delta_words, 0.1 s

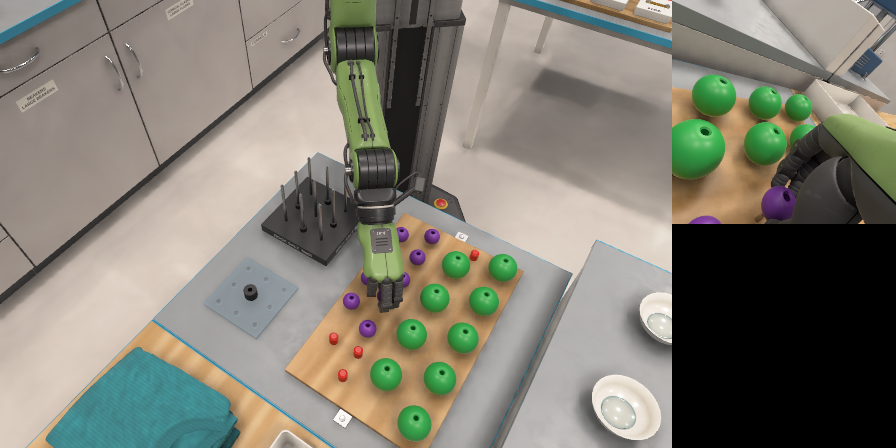R 82 802 475, -3 99 -14, 12 -14 -98, 24, tips 15 28 124, 24 68 125, 6 66 125, -10 40 62. Base. Camera 843, 0 79 62, 100 0 0

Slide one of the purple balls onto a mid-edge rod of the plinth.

R left 13 up 40 away 29 cw 1 close 15t501514497i499491498m500494498r500500497 B500500500
